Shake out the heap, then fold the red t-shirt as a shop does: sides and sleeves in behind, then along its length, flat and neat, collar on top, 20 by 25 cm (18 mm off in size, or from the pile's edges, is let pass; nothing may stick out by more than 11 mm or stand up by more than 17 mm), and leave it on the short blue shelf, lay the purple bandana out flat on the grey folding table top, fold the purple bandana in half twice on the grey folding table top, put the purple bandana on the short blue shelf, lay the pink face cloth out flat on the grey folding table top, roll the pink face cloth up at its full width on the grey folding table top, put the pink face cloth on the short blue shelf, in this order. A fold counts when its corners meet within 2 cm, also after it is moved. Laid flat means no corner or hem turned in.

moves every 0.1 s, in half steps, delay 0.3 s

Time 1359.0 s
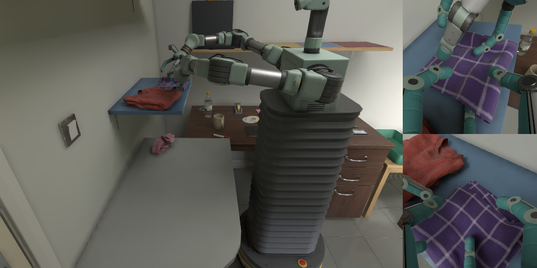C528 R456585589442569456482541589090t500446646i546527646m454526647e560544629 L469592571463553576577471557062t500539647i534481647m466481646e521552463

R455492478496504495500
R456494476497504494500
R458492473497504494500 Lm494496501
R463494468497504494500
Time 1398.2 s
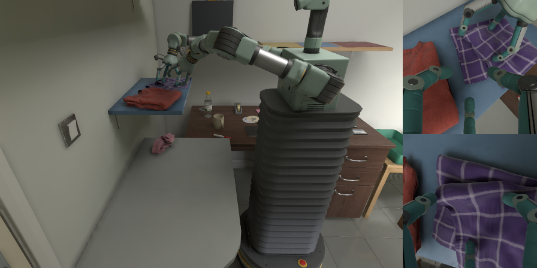C528 R451596590472590468560543568111t500436647i555531647m445532646e539547606 L469583559444569546531467589062t500539647i534481647m466480647e528530467

hold
hold
Rm500501501
hold
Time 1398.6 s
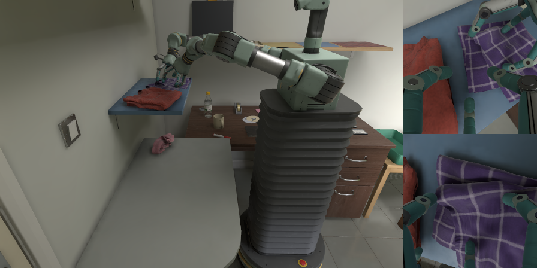C528 R451596590472590468560543568111t500436647i555532647m445532646e539547606 L464586561443572540520465592062t500539647i534481647m466480647e528534474

hold
L500500500
Rm500501500 L496500503
Ri500501500 L492504507
L489506508501500503500
L488510509
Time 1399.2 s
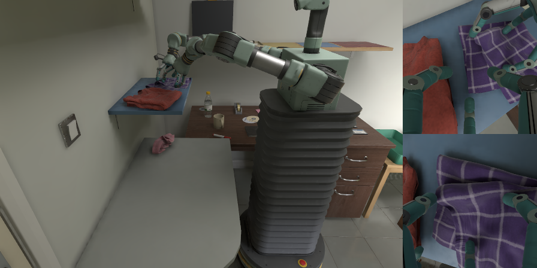C528 R451596590472590468560543568111t500436647i555532647m445532647e539547605 L463586561443572539519465592062t500539647i534481647m466480647e528534474

L489512508
L493516505
Rm499501499 L496518503
L500520500
